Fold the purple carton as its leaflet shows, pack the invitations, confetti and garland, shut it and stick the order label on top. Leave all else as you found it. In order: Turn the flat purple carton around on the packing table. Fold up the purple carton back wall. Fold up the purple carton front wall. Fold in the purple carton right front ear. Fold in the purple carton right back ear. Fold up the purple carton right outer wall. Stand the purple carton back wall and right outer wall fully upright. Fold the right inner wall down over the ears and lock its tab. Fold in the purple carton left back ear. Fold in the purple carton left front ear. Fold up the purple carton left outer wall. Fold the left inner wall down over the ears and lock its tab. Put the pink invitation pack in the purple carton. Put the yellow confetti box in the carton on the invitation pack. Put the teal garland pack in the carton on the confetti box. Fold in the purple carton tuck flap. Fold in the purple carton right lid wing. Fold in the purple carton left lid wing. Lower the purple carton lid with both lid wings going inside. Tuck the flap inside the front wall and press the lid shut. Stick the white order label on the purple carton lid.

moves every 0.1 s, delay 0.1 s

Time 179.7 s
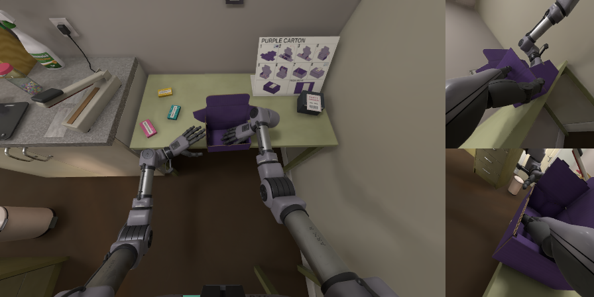C566 R528684340503600498400503500031t558603574i530643597m505655600r480645597l456623585e547625266 L469678334562568539442573464081t577446601i531352591m505347603r480356597l456378585e428647230 E500566

L521498500497501502500i500502502m500495493
L521499500495502503500i499507508m500495492
Rt499500500 L522500499493503505500i498512513
L522500498491504507500m500497496
Rt502500500 L522499497489505509500i499507508m500499499
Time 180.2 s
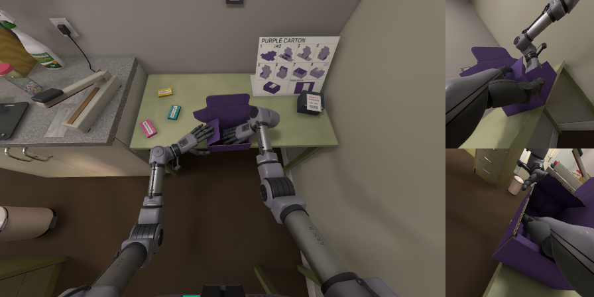C566 R528684340503600498400503500031t557603574i530643597m505654600r480645597l456623585e547625266 L479676334560573533439568461080t577446601i530358597m505343598r480356597l456378585e437648231 E500566

L522497499488505511500i499504505m500501501
Rt501500500 L520495500490505511500i500502503m500503504
Rt497501500 L514496500494504508500i500497497m500503504
L506499499497502504500i501491490m500503503
Rt497501500 Li501489487
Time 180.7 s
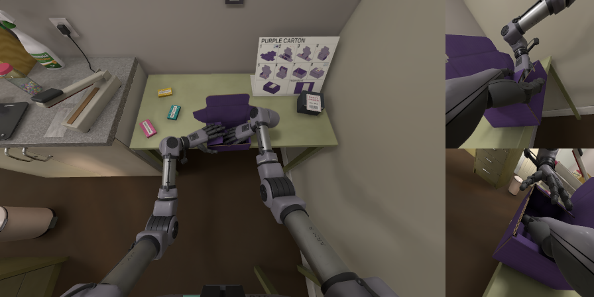C566 R528684340504600498400504500031t557603574i530643597m505655600r480645597l456623585e546625266 L488675334550585516426551456077t577446601i530363603m505344600r480355597l456378585e450646238 E500566

Li501496495m500501501r500501502
Rt498501500 Lt498505504i499504505m500504504r501504505l500502502
Rm500472523 Lt500524506i499508509m500514513r501513513l501506507
Rt500501500 Lt502524505i499505506m500515513
Rt501500500 Lt505527502i498513512m500516512l501506506
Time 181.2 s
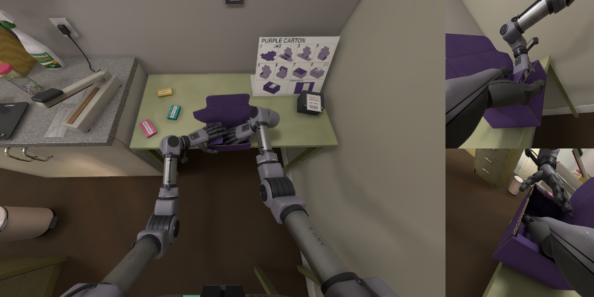C566 R528684340504600498400504500029t554605574i530643597m505655600r480645597l456623585e547625266 L489674334549586515425550456082t576453604i530358599m505352607r480358601l456380588e450646238 E500566

Lt505527498i498514511m500517510
Rm500471524 Li498514511m500517509
Rt501500500 Lt502512498i498515509m500518508r500504502l500502502
Li498514508m500518507r500503502l500500501
Rt499500500m500470524 Li498515507m500518506
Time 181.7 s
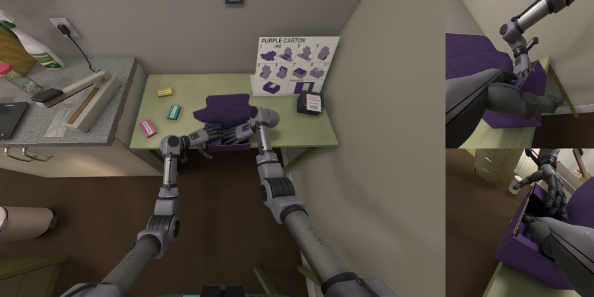C566 R528684340504600498400504500030t555604574i530643597m505655600r480645597l456623585e547625266 L489675334549586515425550456096t582489605i528377615m505378624r481368610l458386594e450646238 E500566

Rt497501501 Li499513506m500518505
Rt496501501 Li499513505m500518504
Rt496501500 Li499514504m500514502
Rt501500500m500469524 Li498517503
Rt503499500 Li498517503m500509501
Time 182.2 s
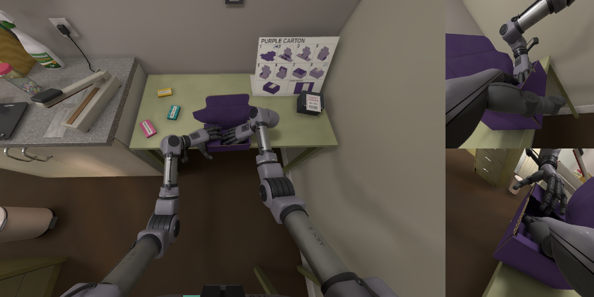C566 R528684340504600498400504500029t553605575i530643597m505655600r480645597l456623585e546626265 L489674334549586515425550456081t583491604i526397624m505393629r481370611l458387595e451646238 E500566

Li498517502
Rt502499500 Lt488512508i498517502m500508500r501514508l502507505
Rt502499500 Lt486513509i498518502m500519501r502516509l502509507
Lt485512508i498518501m500518500r502517508l502510507
Rt501500500 Lt487509506i498518501m500518500r502517506l502509505
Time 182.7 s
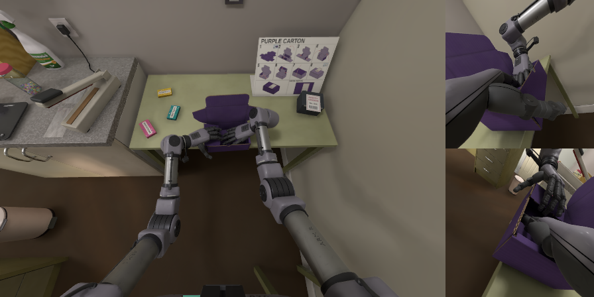C566 R528684340504600498400504500031t556604575i530643597m505655600r480645597l456623585e546626265 L490674335549586514425550456081t573500611i525406626m505401629r483381618l459394601e451645239 E500566

Lt491507503i498518500m500518499r502518505
Rt499501500 Li498517499m500518498r502518504
Rt500500499 L494500497i498517499m500518498r502518502
Li498517497m500518497r501515501
Rt499500500m500470524 Li499515497m500517496r501511499
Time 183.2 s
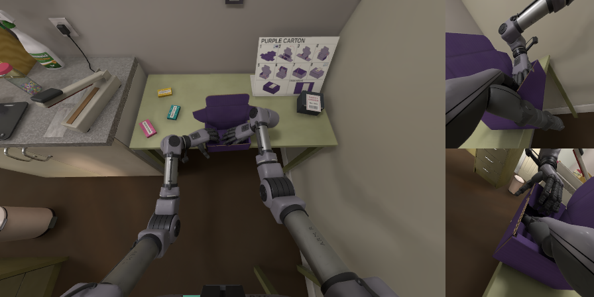C566 R528684340504600498400504500031t557603574i530643597m505655600r480645597l456623585e546625266 L489675334548586514425549456070t560509616i523427626m505420629r485408625l461403606e451646238 E500566

Rt498500500 Li499514496m500515495r501508499
Rt498501500 Li499511498r500506498
Rt500499500 Li500503500r500505498
Rt498500500 Li500495502r500504498
Rt499500500m500471524 Li501486504
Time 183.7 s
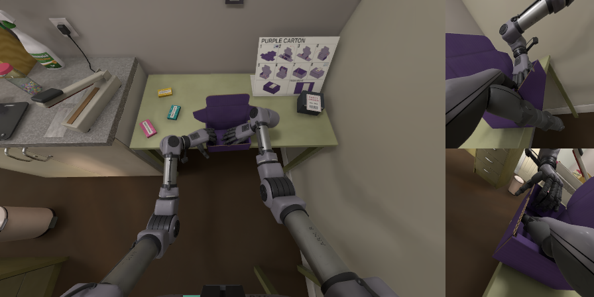C566 R528684340504600498400504500030t555604574i530643597m505655600r480645597l456623585e546625266 L489675334549586515425550456054t560509616i521443623m505436625r487423623l461403606e450646238 E500566

Lt485501505i499508499m500511498r501512499l502509503
Lt482501506i499508500r501511500l503514505
Li499510498r501511500l503514504
Rm500470524 Li500504499r501509499l503515503
Lm500504499r501511498l503514502
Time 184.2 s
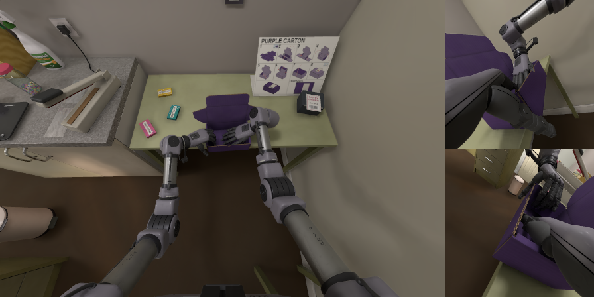C566 R528684340504600498400504500030t554604574i530643597m505655600r480645597l456623585e546625266 L489674334549586515425550457051t544510621i521445625m505443625r488435622l464414610e450646238 E500566

Rt500500501m500469524 Lr501512497l503513501
Lr501510496l502509500
Rt501500501 Lr501507496
Rt499501500 Lr500502497
Rt501500500 Lr500497498
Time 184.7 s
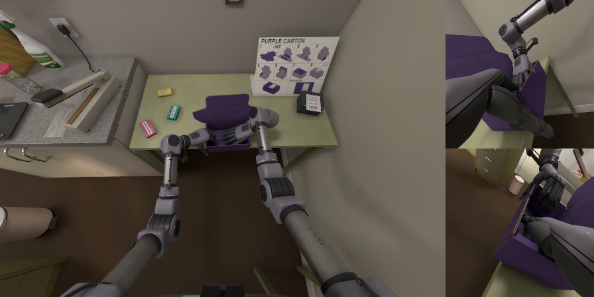C566 R528684340504600498400504500030t555604575i530643597m505655600r480645597l456623585e546625265 L489674334548586515424550457048t542510622i521448624m505447624r488444621l467427611e451645239 E500566

Rt501500500 Lr499493500
Rt500500499 Lr499492501
Rm500470524 Lr499493503
Rt501500500 Lm500502499r500499502
Rt501500500 L498504497498499500500r500504501
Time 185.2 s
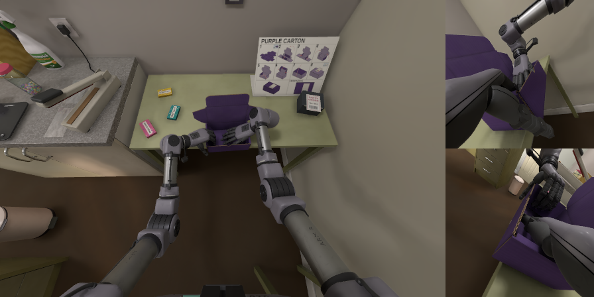C566 R528684340504600498400504500030t555604574i530643597m505655600r480645597l456623585e546625265 L489674334548586515424550457049t542510622i521448624m505446624r488434621l467427611e451645239 E500566

L498503498496501503500
L498503500493503506500r500503499
Rt501499500 L499503502492504507500r500502499l500502500
L500503503491504507500l500502500
Rt500500501 L499502503491505508500l500503500
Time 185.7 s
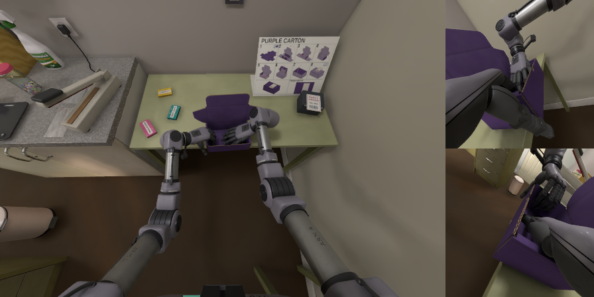C566 R528684340504600498400504500030t556604574i530643597m505655600r480645597l456623585e546625266 L489674335542590507419541458048t542510622i521448624m505446624r488438622l467428611e452643243 E500566

L499502503492505508500l501504500
L499501503492505507500l500504500
L499501503492506507500m500502499l500503500
L499501503492507508500l499501500
Rm500471524 L498501503493507508500m500500499l501503499
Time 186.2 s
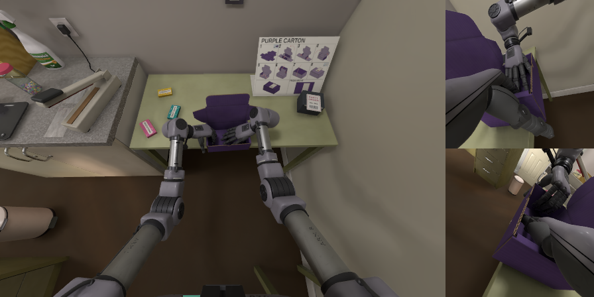C566 R528684340504600498400504500031t556604575i530643597m505655600r480645597l456623585e546625266 L488675336530595491411524461048t542510622i521448624m505447624r488439621l468433611e455636254 E500566

Rt499500500 L498501503493507507500
L498502502494506506500
Rm500470524 L499501501m500501500
Rt499501499 L500501499499501501500
Rt501500499
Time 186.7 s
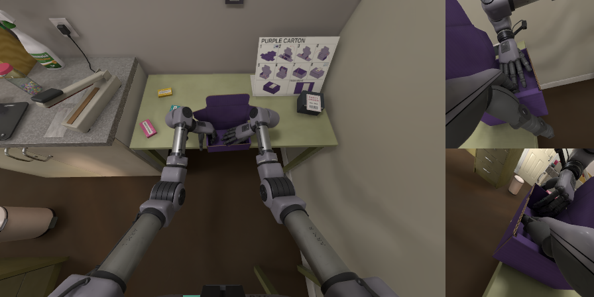C566 R528684340504600498400504500031t555604575i530643597m505655600r480645597l456623585e546625266 L486675338517596478405510470049t542510622i521448624m505445624r488439621l468436610e457628264 E500566

Rm500470524
Rt501500500 Lt489490502i499507496m500506499r501513495l503513497
Rt501500500m500469524 Lt483481504i499508496m500502501r501515493l503514496
Lt485466504i500501500m500500501r500504499l500501499
Rt499500500 Lt487463500i500501499m500505495r500499503l500498500
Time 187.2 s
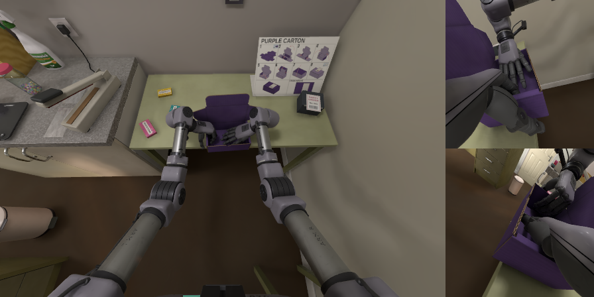C566 R528684340504600498400504500030t556604574i530643597m505655600r480645597l456623585e546625266 L487675338518596478405511470031t529497625i520454621m505448624r489447618l470443608e457628264 E500566

L497500498t489466497i500505496m500513491r501514491l503513495
Rm500470524 Lt491464491m500515490r501516490l503515495
Rt498500501 Lt493460488i499510494m500514490
Rt501500501 Lt496461487i499509494m500514489r501509494l501508497
Li499509493l501507497
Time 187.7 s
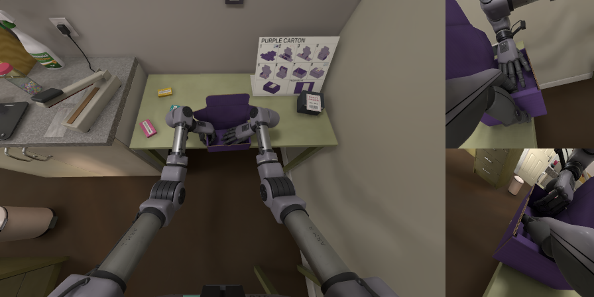C566 R528684340504600498400504500030t554604574i530643597m505655600r480645597l456623585e547625266 L486676337517596477405510471006t516477627i520457618m505454620r489451617l470446607e457628264 E500566

Rt500501500 Lr501508495l500507497
Lm500513490l500507497
Rt499500500
Rt495502500
Rt499500500 L500500501
Rt493502500 L500503501
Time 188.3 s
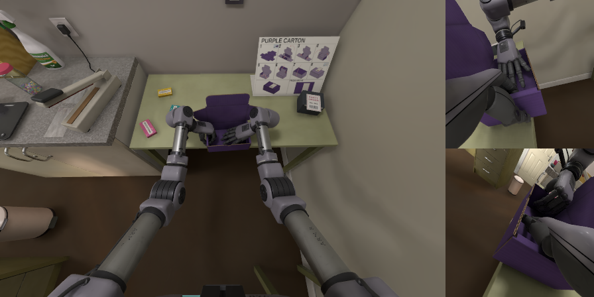C566 R528684340504600498400504500030t555604575i530643597m505655600r480645597l456623585e546625266 L486676337516596477405509471006t515476627i520457617m505454619r489451617l470446607e457627264 E500566

Rt499500500 L500506501
Rt502499500 L500508500
Rt505499500 L499510500
Rt504499500
hold
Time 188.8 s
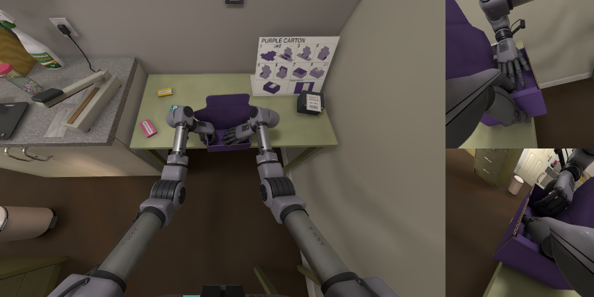C566 R528684340504600498400504501030t554604575i530643597m505655600r480645597l456623585e547625266 L486676338516596478405509471006t515477627i520458617m505455618r489451616l471447606e457627264 E500566

Rt501500500
Rt502499499
Rt501500499
Rt498501500
Rt496502500 Lt505492498i500495504m500493506r499490506l498491501
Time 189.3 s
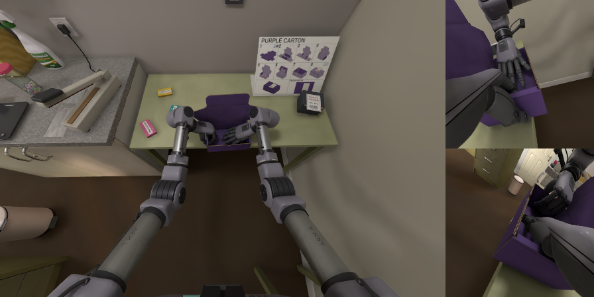C566 R528684340504600498400504501031t557604574i530643597m505655600r480645597l456623585e547625266 L486676338516596478405509471005t514477627i520458617m505455618r489452616l471447606e458627264 E500566

Rt500499500 Lt515522497m500491506r499486506l498490501
Rt502499500 Lt515530497i500494505m500489507r499484506l498490501
Rt502499500 Lt515530496i500495503m500492505r499492503l498492501
Lt517514495i500496503m500498502r500495503l499495501
Lt516503496m500501501r500500502l500500501
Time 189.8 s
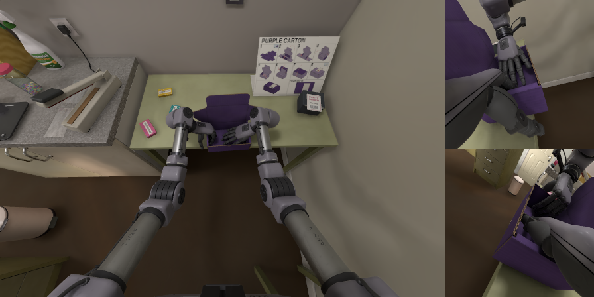C566 R528684340504600498400504500031t557603574i530643597m505655600r480645597l456623585e547625266 L486677338517596479405510470042t532505623i521450623m505447625r488440621l468434608e457628264 E500566

L502504497t509499498i500500501m500504500r500503501l502508500
Rt499500501 Li500501500m500505499r501505500l502510499
Li500501499m500506497r501506499l502508499
Lm500503497r501506498l500501499
Rt499500500 Lm500499500r500506497l500498500
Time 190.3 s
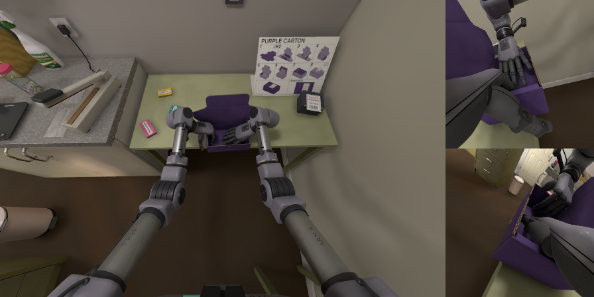C566 R528684340504600498400504500031t556603575i530643597m505655600r480645597l456623585e546625266 L486677338517596479405511470039t545505621i521450623m505453623r488444622l470443607e457628264 E500566

Lm500495501r500503497
Lm500493501r500498498l500498500
Rt499501500 L501499496m500492501r499494500
R505512494t501500500 L503488495501499499500m500492502r499492502l500498500
R505510494t499501500 L503479493504497498500m500499501r500496502
